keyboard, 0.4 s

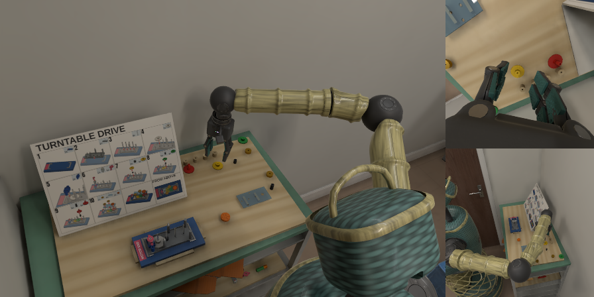R 59 947 916, -1 100 -1, -94 -1 33, 53. Camera 1059, 6 71 70, 100 -8 0

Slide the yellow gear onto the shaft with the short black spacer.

> d5 f41 w11 z10
